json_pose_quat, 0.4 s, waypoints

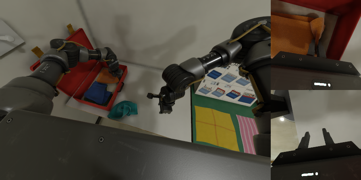R 345 -106 962, 4 0 -100, 99 16 4, 44. L 644 275 839, 25 6 -97, -11 -99 -9, 9. Base. Head 10 58. Camera 118 12 1499, 52 9 -85, 17 -98 0
{"right": {"position": [0.345, -0.106, 0.962], "rotation": [0.016, 0.649, 0.761, 0.011], "gripper": 0.044}, "left": {"position": [0.644, 0.275, 0.839], "rotation": [0.038, -0.990, 0.059, -0.126], "gripper": 0.009}, "base": [0.000, 0.000, 0.000], "head": [0.175, 1.013]}

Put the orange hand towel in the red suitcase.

{"right": {"position": [0.346, -0.107, 0.963], "rotation": [0.018, 0.652, 0.758, 0.008]}, "left": {"position": [0.643, 0.274, 0.838], "rotation": [0.035, -0.990, 0.058, -0.126], "gripper": 0.024}, "head": [0.180, 1.003]}
